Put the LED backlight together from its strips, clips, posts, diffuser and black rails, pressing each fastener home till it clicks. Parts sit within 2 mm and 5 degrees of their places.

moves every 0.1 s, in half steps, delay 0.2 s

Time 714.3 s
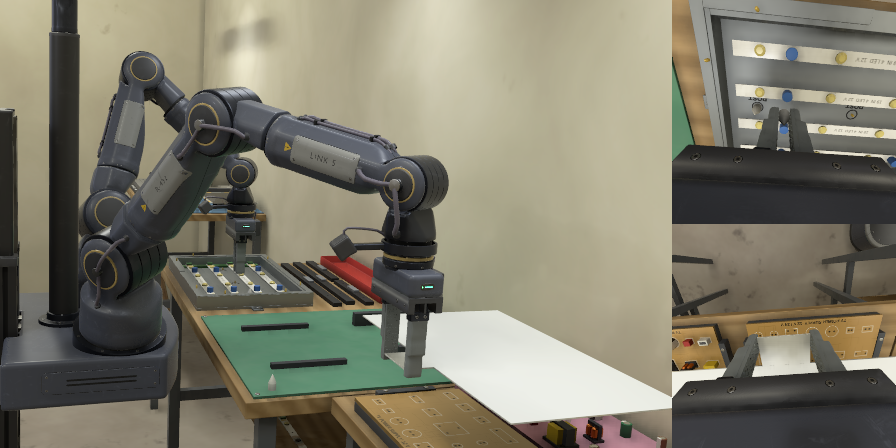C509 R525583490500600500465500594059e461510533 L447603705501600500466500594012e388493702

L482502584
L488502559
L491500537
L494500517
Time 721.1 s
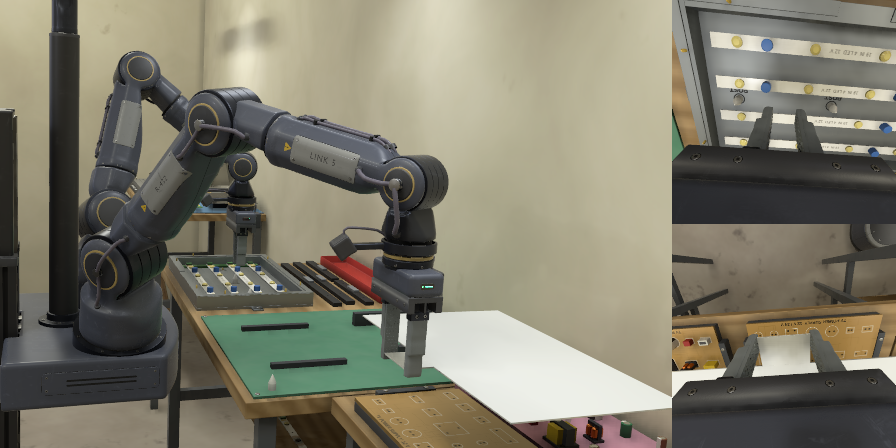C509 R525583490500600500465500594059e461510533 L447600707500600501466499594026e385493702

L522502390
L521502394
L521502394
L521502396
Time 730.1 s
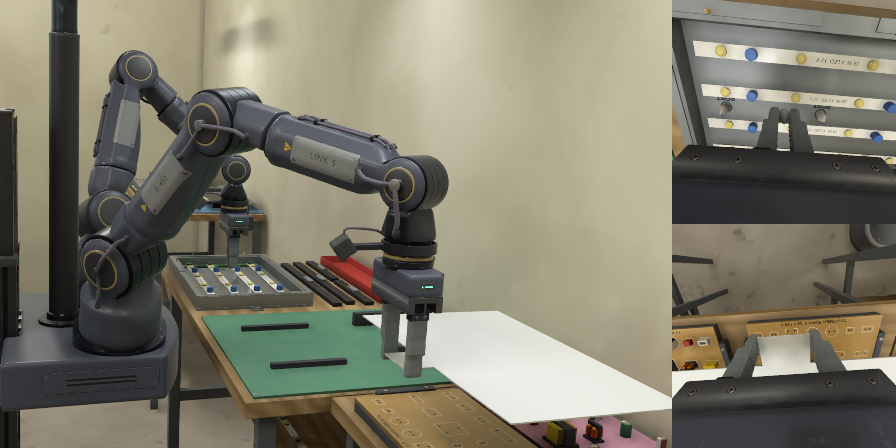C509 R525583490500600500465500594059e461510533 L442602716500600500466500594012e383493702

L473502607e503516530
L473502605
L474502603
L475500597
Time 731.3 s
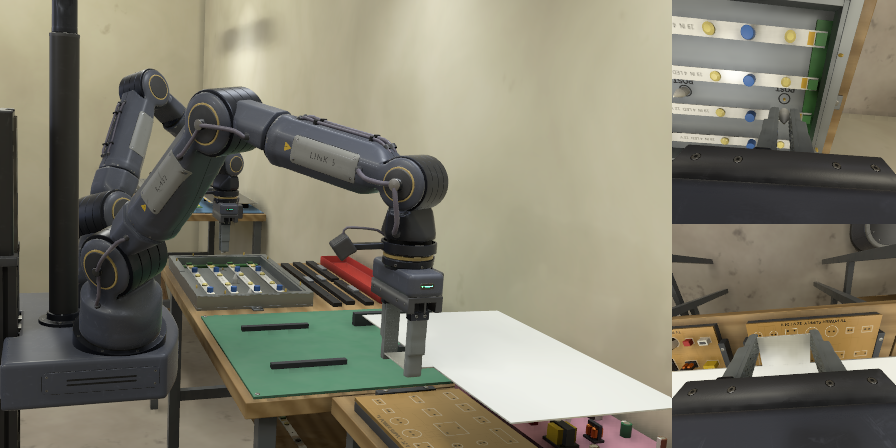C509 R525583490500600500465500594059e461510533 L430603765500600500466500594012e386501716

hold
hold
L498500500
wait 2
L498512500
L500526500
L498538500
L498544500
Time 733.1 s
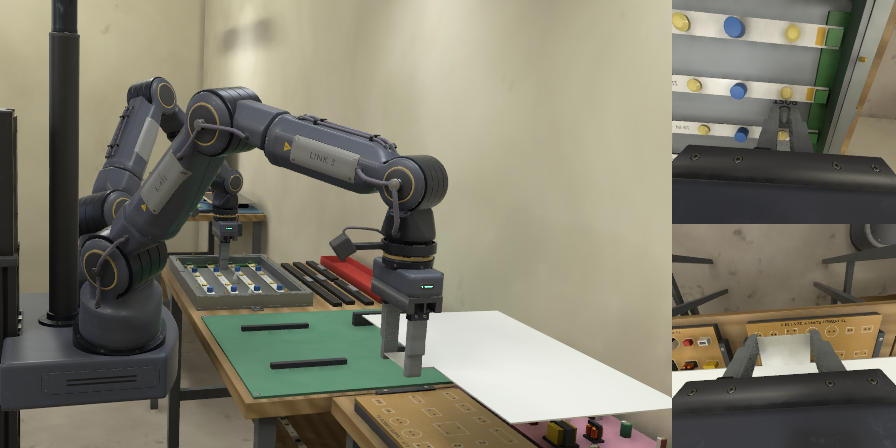C509 R525583490500600500465500594059e461510533 L430615765500600500466500594012e390506721

L498502500500500500507
hold
hold
L498494501
L498486501
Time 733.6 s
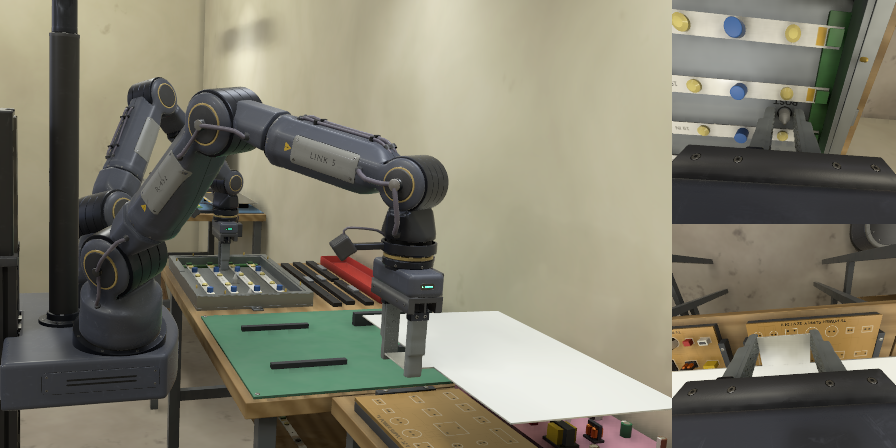C509 R525583490500600500465500594059e461510533 L430616765500600500466500594022e390506721

L497476503
L497468503
L497470503
L498482501
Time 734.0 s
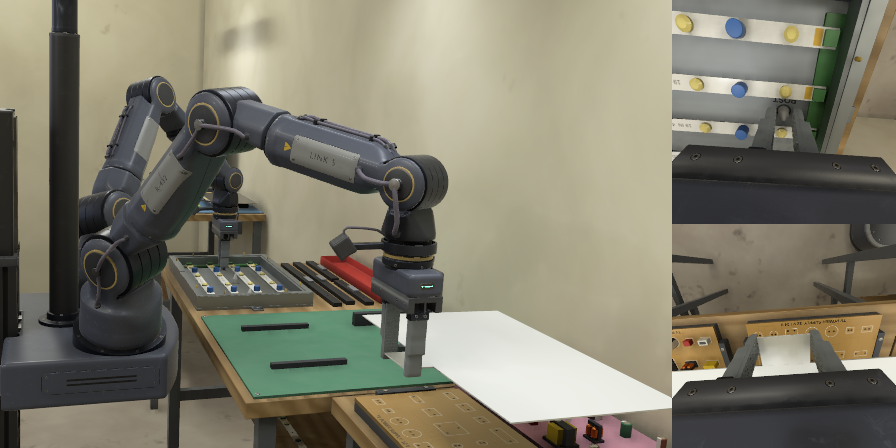C509 R525583490500600500465500594059e461510533 L430613766500600500466500594019e389505720

hold
hold
L498498501500500500481
hold
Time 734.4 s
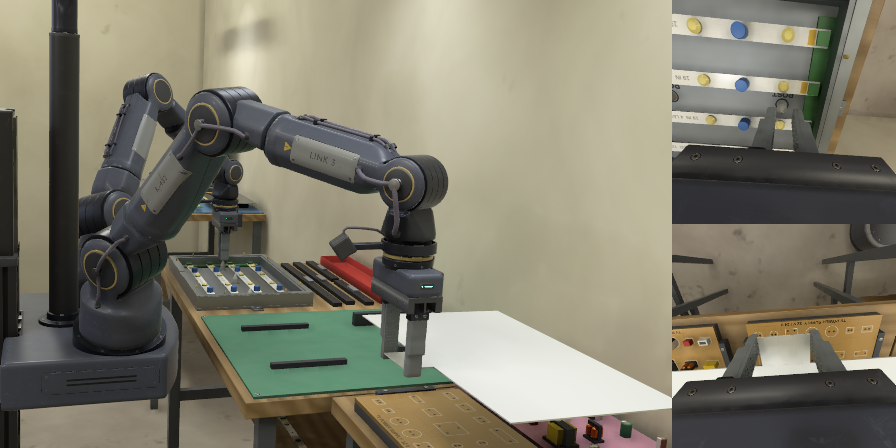C509 R525583490500600500465500594059e461510533 L429609766500600500466500594019e388504719

L498500500
L498500500
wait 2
L498500500
L498506500
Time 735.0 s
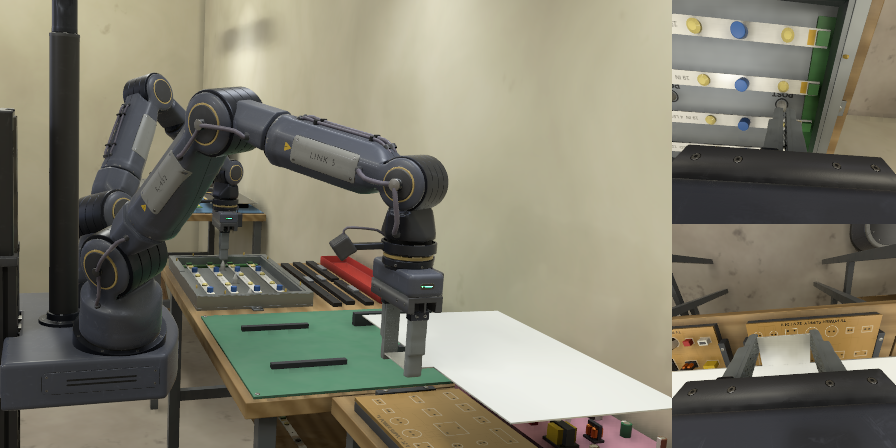C509 R525583490500600500465500594059e461510533 L429609766500600500466500594002e388504719

L498510500
hold
L498504500
hold
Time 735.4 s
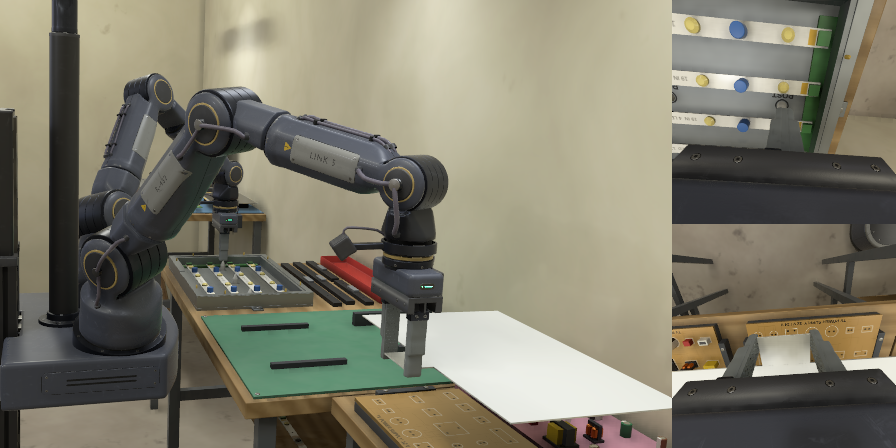C509 R525583490500600500465500594059e461510533 L430610766500600500466500594000e388504719

hold
L498508500
L498512500
L496516499
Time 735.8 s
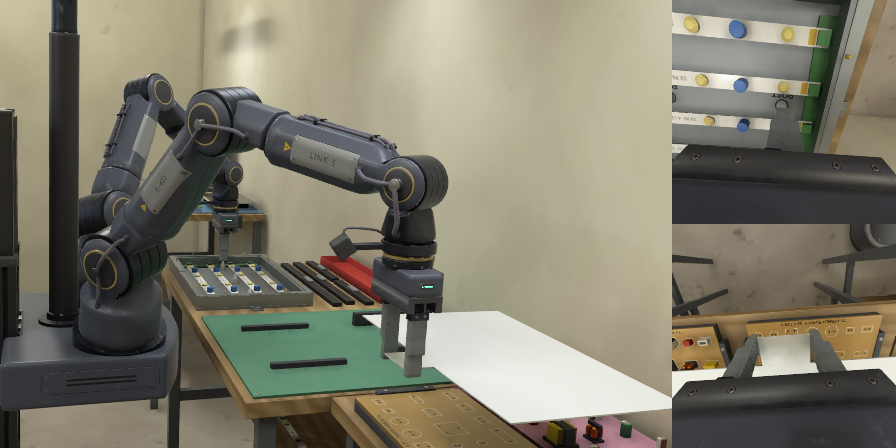C509 R525583490500600500465500594059e461510533 L430610766500600500466500594000e388504719

L496520499498500500500
L498522500
L498526500
hold
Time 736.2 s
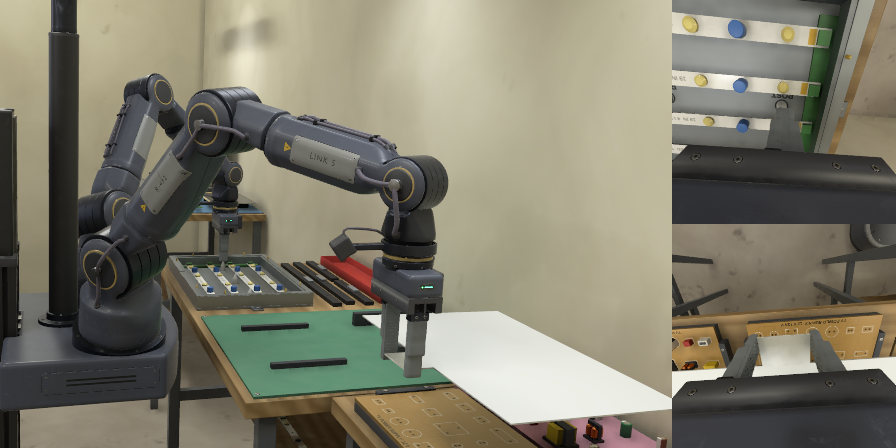C509 R525583490500600500465500594059e461510533 L430610766500600501466500594000e389504719

hold
R494496517 L496506499
R488496532 L496484499
R476496556 L492450500
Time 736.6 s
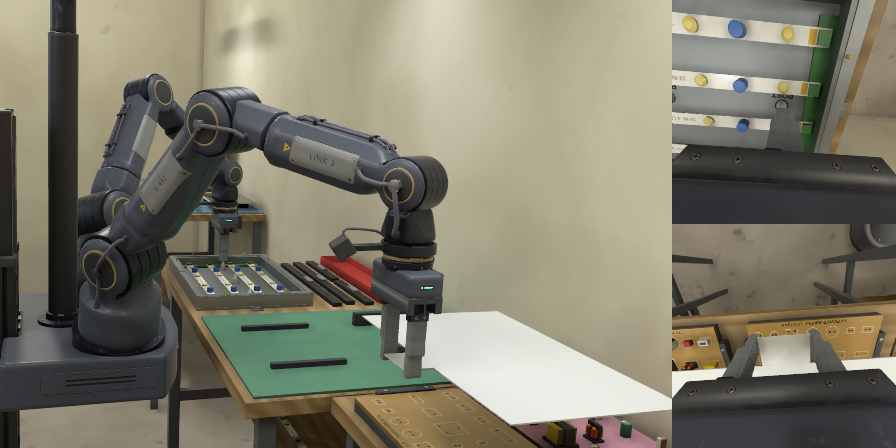C509 R525583490500600500465500594059e461510533 L430610766500600500466500594000e389504720

R466500574 L487418501
R460500591503500497500 L481408504
R457502603 L474406506500500500521
R458502607 L456414510
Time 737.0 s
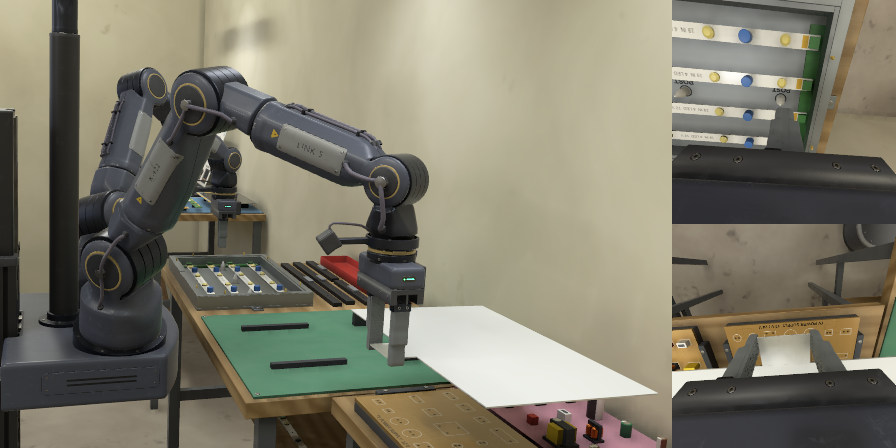C509 R519584504500600500465500594059e454503537 L428598766500600500466500594000e385501715

R458502609 L440422512
R457502603 L431432513
R457502603 L429434512500498500500
R457502603 L427434514
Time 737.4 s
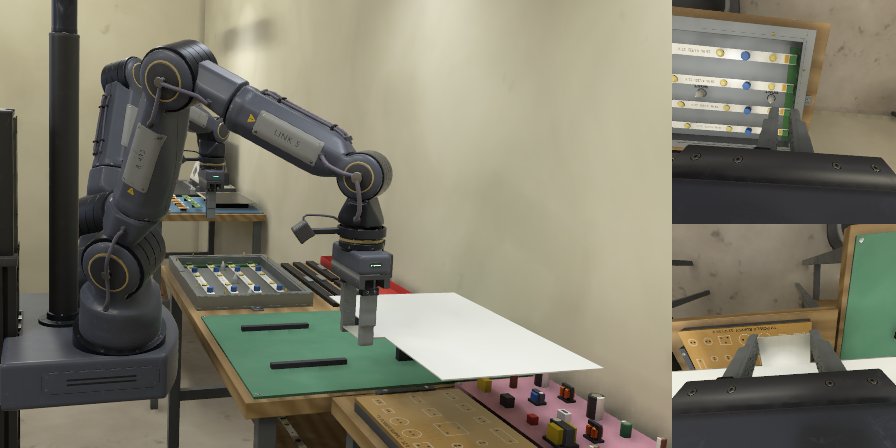C509 R510585527501600500465500594059e442494543 L418580769500600500466500594019e379495707

R457502605 L426434515
R459502605 L433440513
R459504603 L444450509
R459504603 L459466507
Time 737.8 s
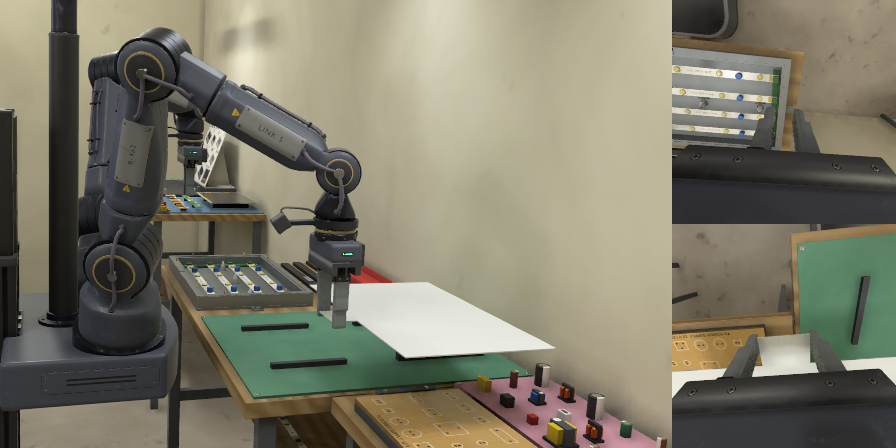C509 R501586550501600500465500594059e432491545 L402566772500600500465500594021e373492701

R457502603502500499500 L474478504
R457502605 L487490501
R457504605
R460504601
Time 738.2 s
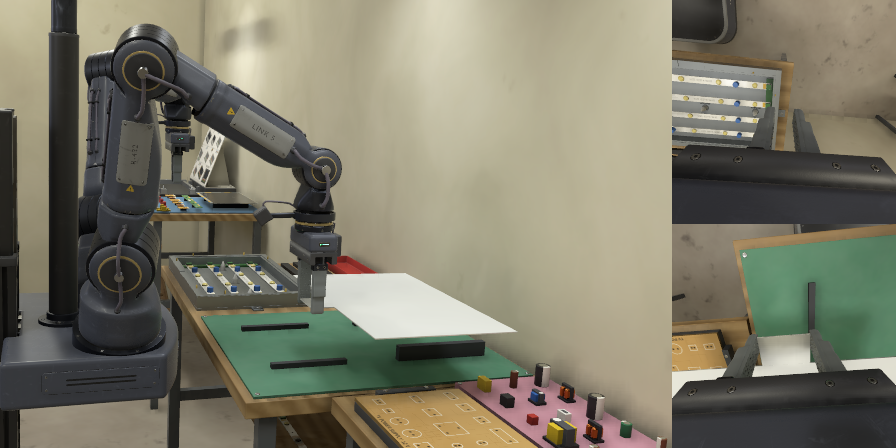C509 R492587572501600500465500594059e429490545 L395560773500600500465500594021e372492699

R460502601502500499500
R459502603
R459504603
R459504603
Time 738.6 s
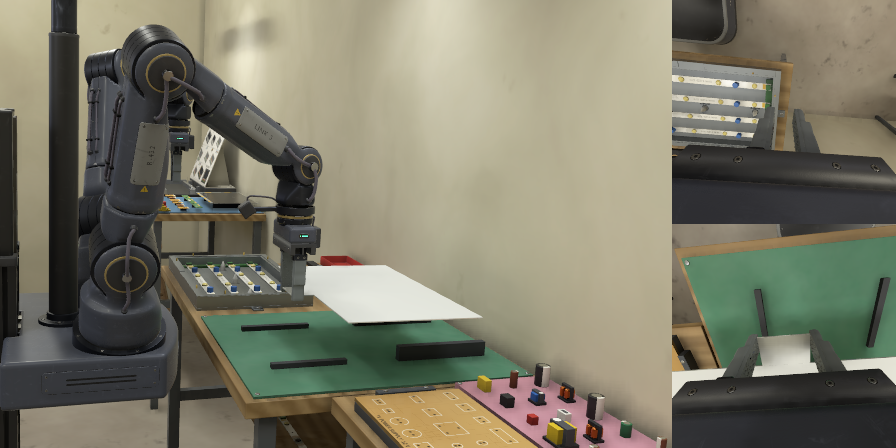C509 R485588592500600500466500594059e433490548 L395560773500600500465500594021e372492699

R458502601
R457502603
R459502603e550510559
R459504603e547514569
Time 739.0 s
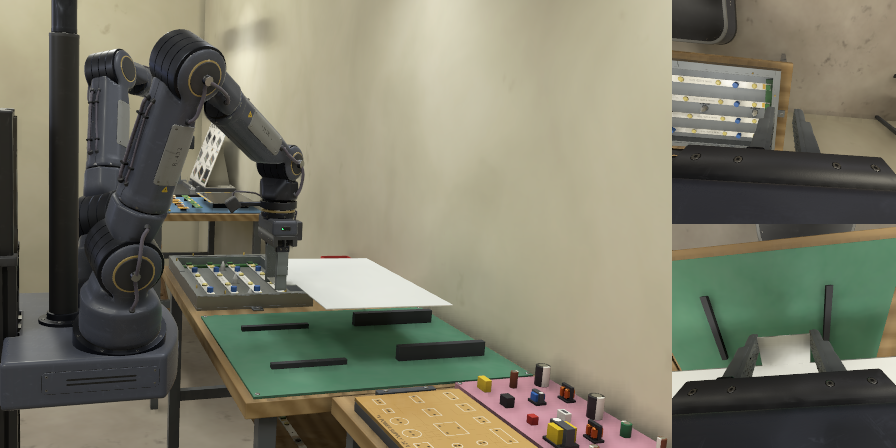C509 R475589615500600500466500594059e442491556 L395560773500600500465500594021e372492699

R460504601
R457502603
R458502601
R457502603
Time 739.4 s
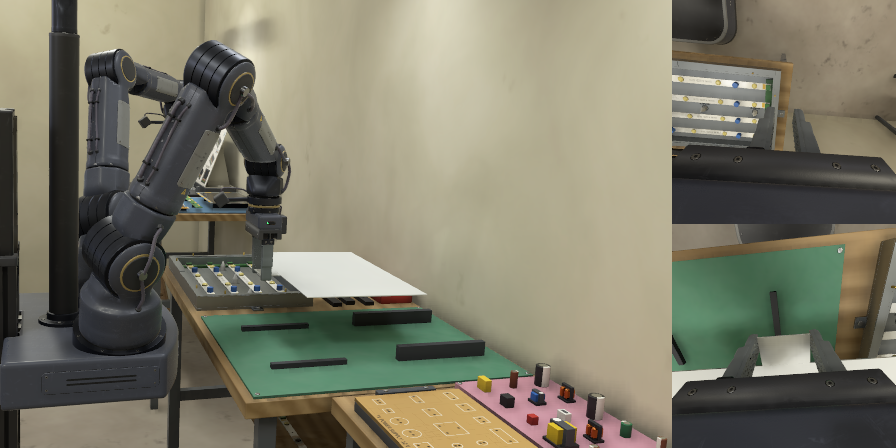C509 R466590641500600500466500594059e452493571 L395560773500600500465500594021e372492699

R458502599
R454502598
R453504596
R447504594
